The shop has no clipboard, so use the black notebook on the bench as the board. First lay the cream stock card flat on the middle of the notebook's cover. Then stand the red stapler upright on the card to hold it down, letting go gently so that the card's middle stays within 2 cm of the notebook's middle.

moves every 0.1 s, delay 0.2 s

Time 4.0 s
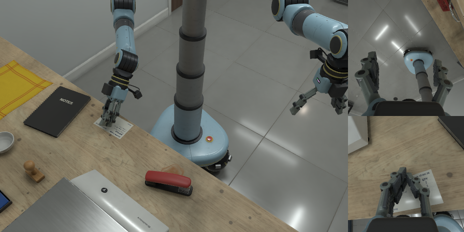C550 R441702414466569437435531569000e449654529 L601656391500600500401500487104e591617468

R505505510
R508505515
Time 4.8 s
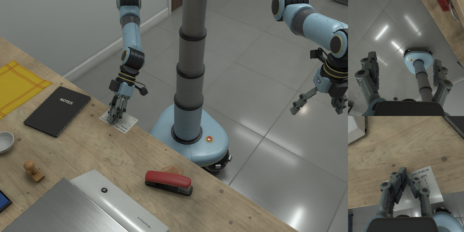C550 R445704421466569436435532569000e454653536 L602656391500600500401500487104e591617468

hold
R502499506497499497500
R504492509493498495500
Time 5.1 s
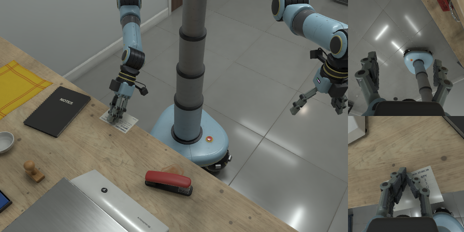C550 R445704422466568435435532569000e454653537 L601656391500600500401500487104e591617468

R507488511489495492500
R509488514488493489500
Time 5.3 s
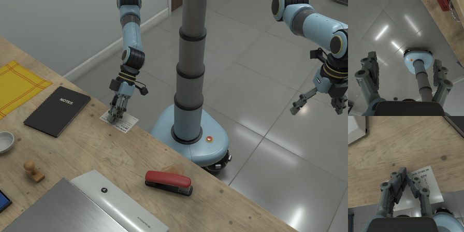C550 R446704422467568434435534568000e454653539 L601656391500600500401500487104e591617468

R511492517489492488500
R513495517490490487500
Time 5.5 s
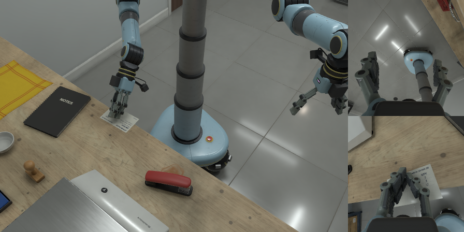C550 R447701425473564428435543563000e451652544 L601656391500600500401500487104e591617468

R514498518492489486500
R514500519493489485500
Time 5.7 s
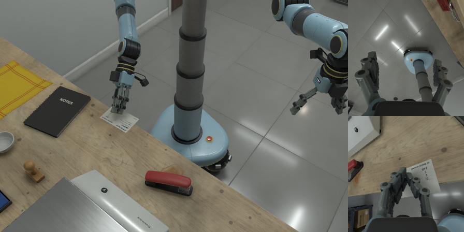C550 R450699428482560422436553555000e447649550 L601656391500600500401500487104e591617468

R513503518494491483500
R512506516494494482532
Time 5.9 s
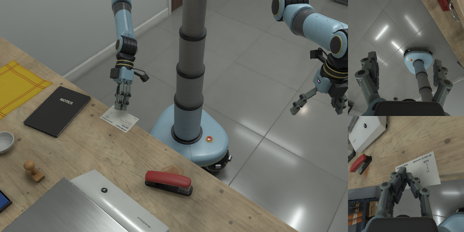C550 R452699431491557418437561548000e442646555 L601656391500600500401500487104e591617468

R509507513494499482500
R507508510495502483500
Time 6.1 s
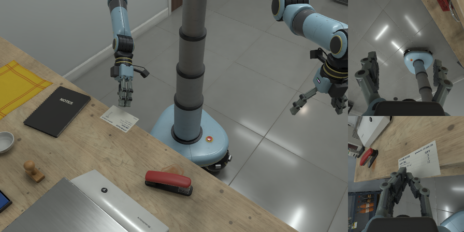C550 R455699435504553415441570541000e438643559 L601656391500600500401500487104e591617468

R505507507496505485500
R503506504497506488500
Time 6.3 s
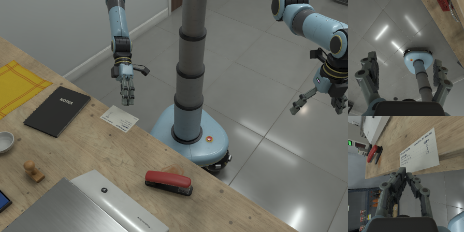C550 R458701439514547413453581535004e437642561 L601656391500600500401500487104e591617468

R503505503497506490500
R501504502497508490500
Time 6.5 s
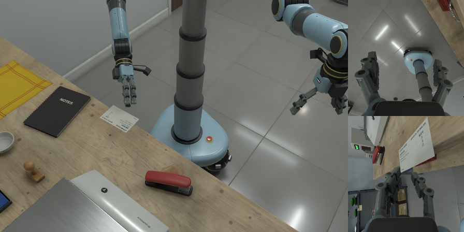C550 R459703440516542411463587534030e438642561 L601656391500600500401500487104e591617468

R501504502497511490500
R501505501498512490500
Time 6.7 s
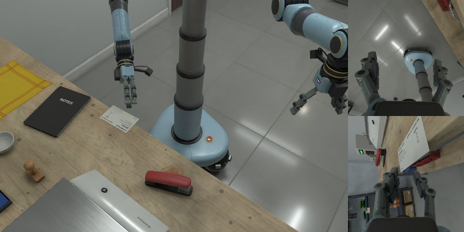C550 R460704441515539409472590534032e440642562 L601656391500600500401500487104e591617468

R501506500498514489500
R500506500498515489500
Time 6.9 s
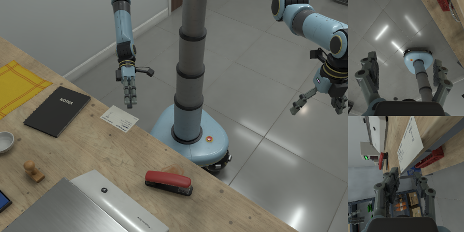C550 R460705441511536407482592533032e444643562 L601656391500600500401500487104e591617468

R500506499498516490500
R500504498498516490500
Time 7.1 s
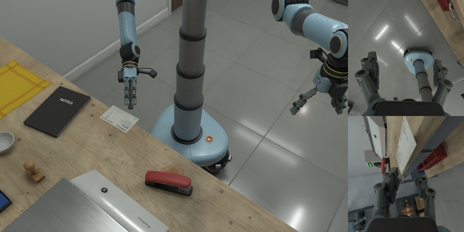C550 R460706441505534406493594533032e448644562 L601656391500600500401500487104e591617468

R499503498499516490500
R499502498500513493500
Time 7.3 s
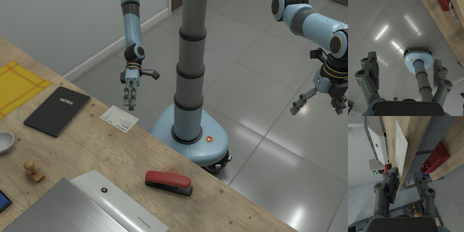C550 R460707441496532405504595532032e453645561 L601656391500600500401500487104e591617468

hold
hold
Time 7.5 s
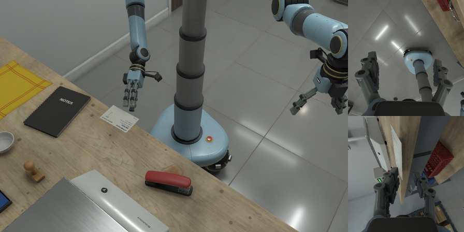C550 R459708440488532406515594530032e458646560 L601656391500600500401500487104e591617468

hold
R493499492
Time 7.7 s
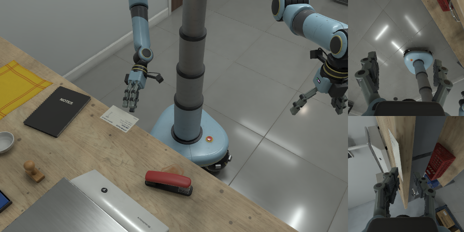C550 R459708440483532407519594529032e460646560 L602656391500600500401500487104e591617468

R487499483
R487500481
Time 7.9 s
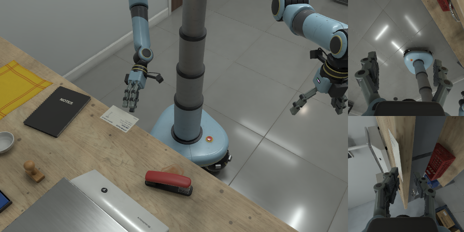C550 R459709440483533407519594529032e460646560 L601656391500600500401500487104e591617468

R491498486500500499488
R495493493
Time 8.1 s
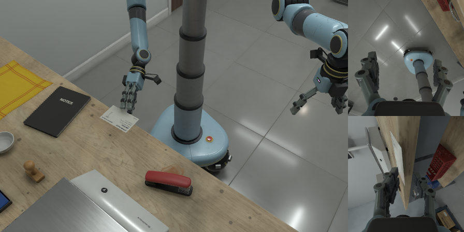C550 R458708438483532407519594529032e457648557 L602656391500600500401500487104e591617468

R498488497500500500470
R499487499
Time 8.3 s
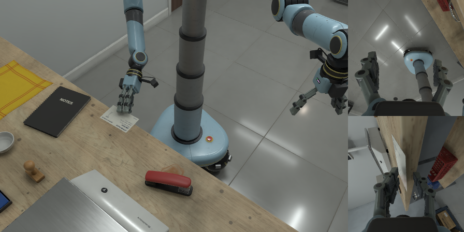C550 R455708433484533407520594529030e455648555 L601656391500600500401500487104e591617468

R500488500
R500492500
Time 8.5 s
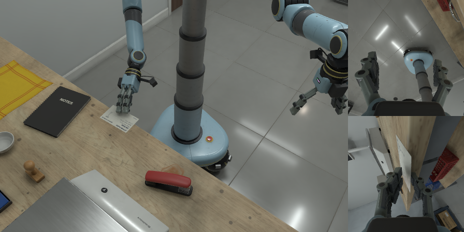C550 R454706432484533407520594529011e454648555 L601656391500600500401500487104e591617468

R500494500
R499491500
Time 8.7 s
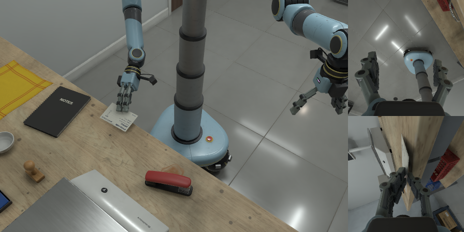C550 R454703432484533407520594530001e454648556 L601656391500600500401500487104e591617468

R496486499
R489482496
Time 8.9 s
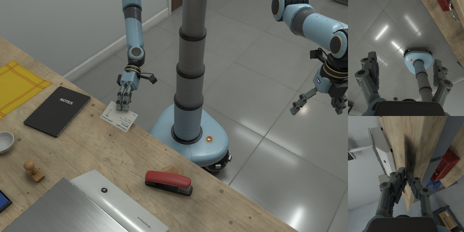C550 R454702432484533407520594530000e454648556 L601656391500600500401500487104e591617468

R484481493
R489487495
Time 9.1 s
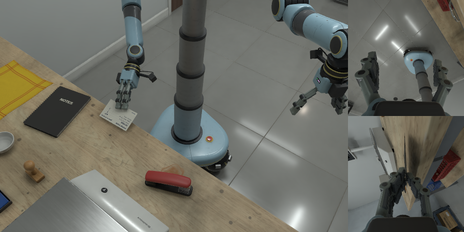C550 R453699432484533407520593530000e453647557 L601656391500600500401500487104e591617468

R496495498
hold
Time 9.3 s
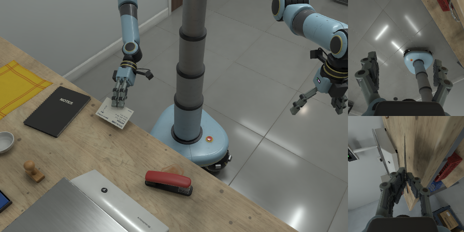C550 R450695431484533407520593530000e448646557 L601656391500600500401500487104e591617468

hold
R487498503500499500500
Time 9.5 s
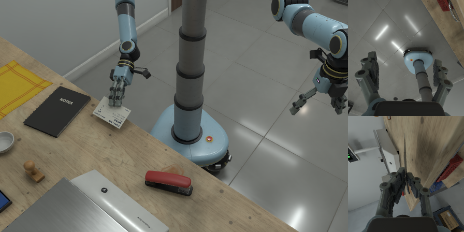C550 R449694430484533407520593530000e447646557 L601656391500600500401500487104e591617468

R472496506500497500500
R461495508500495500500
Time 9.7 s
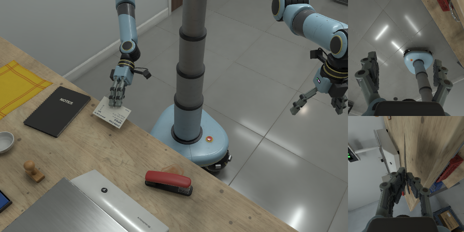C550 R449694430484533407519594529000e447646557 L602656391500600500401500487104e591617468

R456495508500495500500
R454496508500495500500
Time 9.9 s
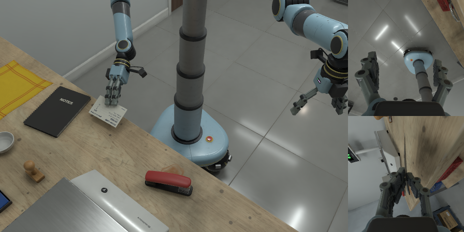C550 R444693431486533407519593530000e439644558 L602656391500600500401500487104e591617468

R454497509499495501500
R453499510499495501500
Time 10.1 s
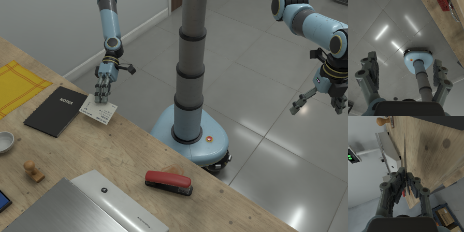C550 R434692433490533406518593531000e425639557 L601656391500600500401500487104e591617468

R453501510500496500500
R453503509500495500500
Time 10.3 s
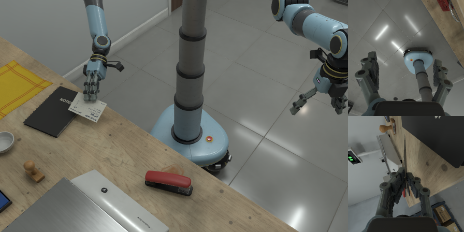C550 R424692435494533406516593532000e413632556 L601656391500600500401500487104e591617468

R455505509499495500500
R460509508499496500500
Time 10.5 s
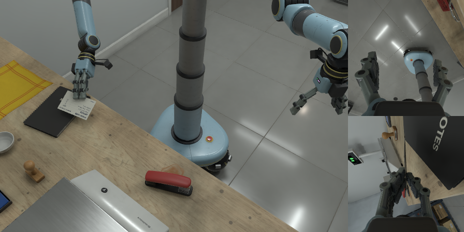C550 R414692437498533406515593533000e403624553 L601656391500600500401500487104e591617468

R468512507500497500500
R479514505
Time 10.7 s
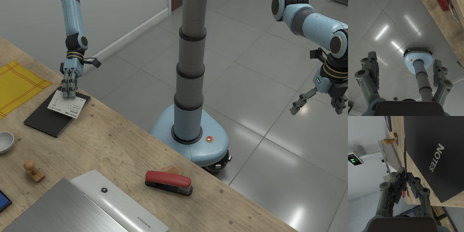C550 R404693439502533406513594533000e397619550 L601656391500600500401500487104e591617468

R489513502501500500514
R495506500504501499508
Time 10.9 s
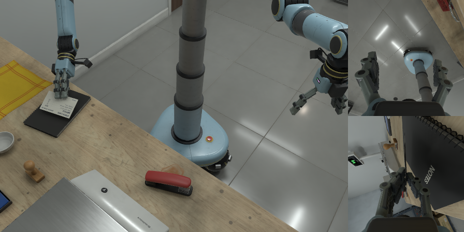C550 R397696440505533406512594533000e396618548 L601656391500600500401500487104e591617468

R497498498507501497521
R498495498512501495500
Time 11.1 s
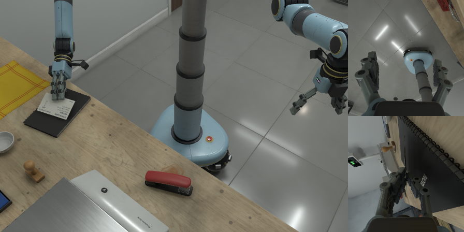C550 R394699441505533406512593533004e397620547 L601656391500600500401500487104e591617468

R499496498516500494516
R500497498517500494500
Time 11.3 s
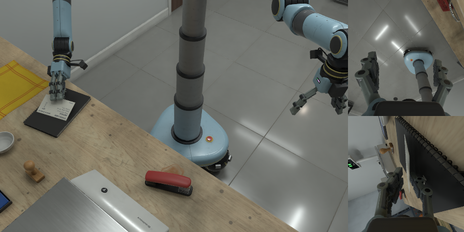C550 R394698440506537407514591538016e395617546 L601656391500600500401500487104e591617468

R500497500517500494507
R501498501516500494500
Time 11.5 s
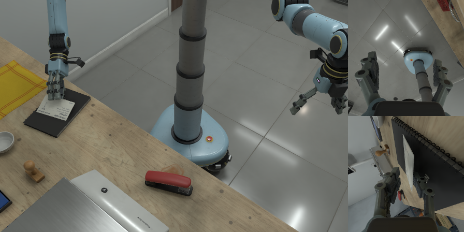C550 R393697440507548412518586548031e390611544 L601656391500600500401500487104e591617468

R501499502514500495504
R502499503511500496500
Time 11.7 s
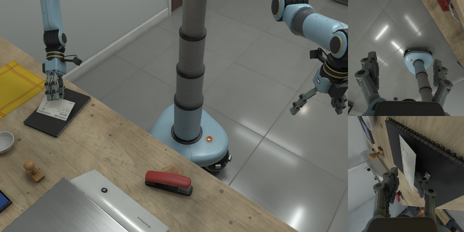C550 R393697440510558419522578559038e385604539 L601656391500600500401500487104e591617468

R503498505509500496504
R503496506507500497500
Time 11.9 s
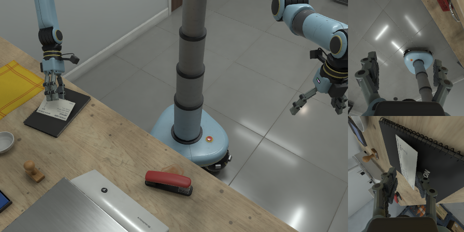C550 R393697440512566426525570567042e382599534 L601656391500600500401500487104e591617468

R503496507505500498500
hold
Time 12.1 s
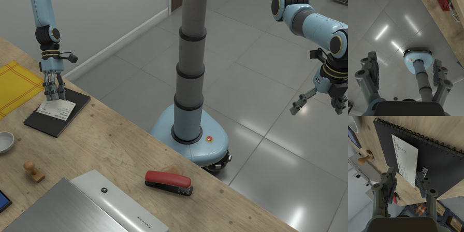C550 R394697441514571431527565571046e380594531 L601656391500600500401500487104e591617468

R501499502501500500500
hold
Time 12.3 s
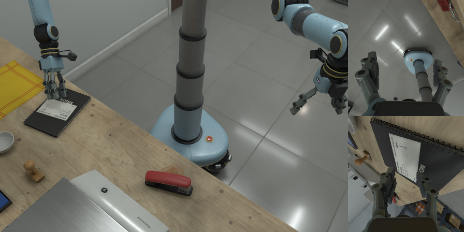C550 R395696443515573434528561574046e378590527 L601656391500600500401500487104e591617468

hold
R505493488506498497500
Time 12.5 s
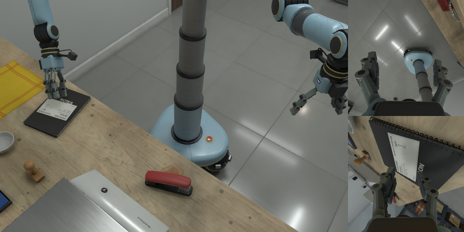C550 R395696443516574434528561574046e378589527 L601656391500600500401500487104e591617468

R512485476512497494500
R520479468515496492500
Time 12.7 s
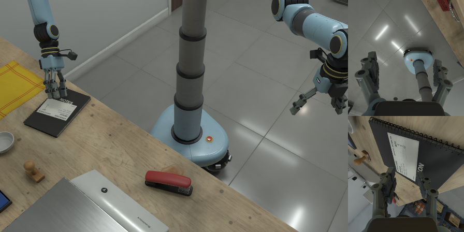C550 R395696443516574434528561574046e378589526 L601656391500600500401500487104e591617468

R525478467516497492520
R529477467516497492500
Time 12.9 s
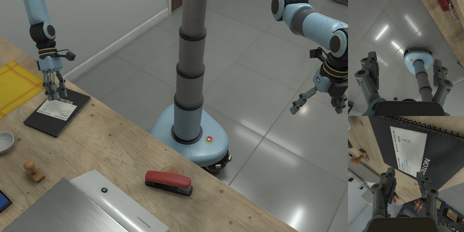C550 R397693438520578441529553580046e377585520 L601656391500600500401500487104e591617468

R532477469515497492500
R536477469514496492500
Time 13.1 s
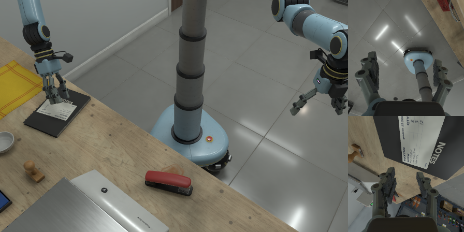C550 R401689433525582449529544585046e378587518 L601656391500600500401500487104e591617468

R539478468514497492500
R541478468514497493500
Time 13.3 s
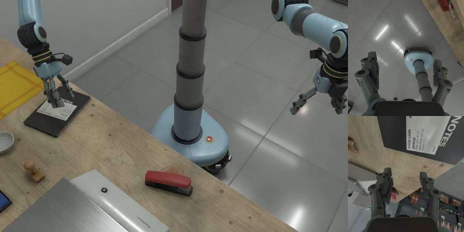C550 R409683424533587462529529591065e382600518 L601656391500600500401500487104e591617468

R542478469513497493500
R543478470509497495500
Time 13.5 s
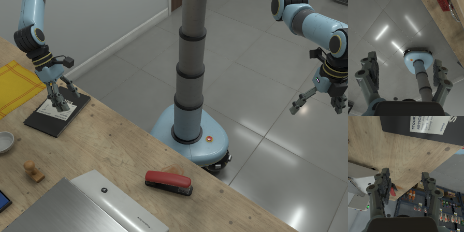C550 R417678418539588472528517594066e389614512 L601656391500600500401500487104e591618468

R543478470506498497500
R542479470
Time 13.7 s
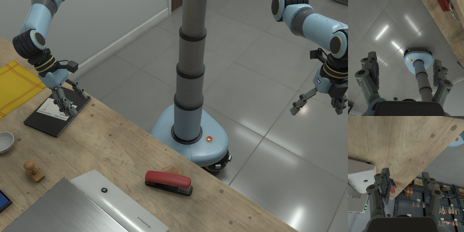C550 R426673411544588482527506596066e399624501 L601656391500600500401500487104e591617468

R542480470
R542481471500500500500
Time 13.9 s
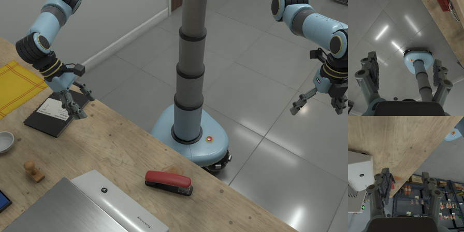C550 R435669404546588487525501597066e408629491 L601656391500600500401500487104e591617468

R542481471
R543481470
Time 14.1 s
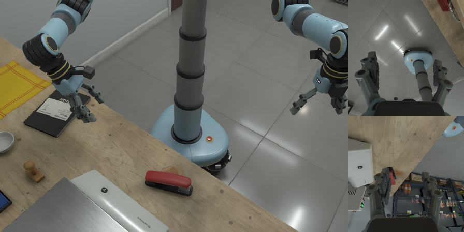C550 R444665397546588488525500597066e417631483 L601656391500600500401500487104e591617468

R543482470
R543483470
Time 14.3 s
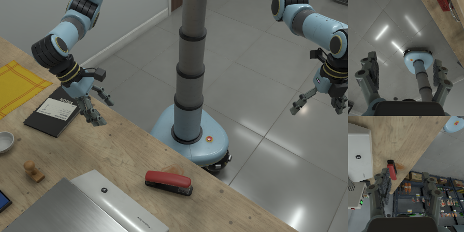C550 R453661391547588488525500597066e426631475 L601656391500600500401500487104e591617468

R543483470
R543484470
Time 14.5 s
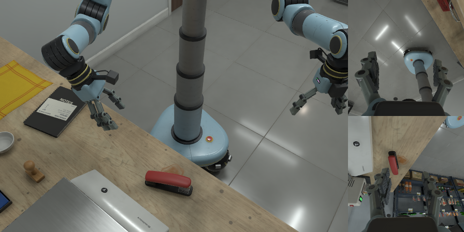C550 R463657384546588488525499597066e436630467 L601656391500600500401500487104e591617468

R543485469
R542486469
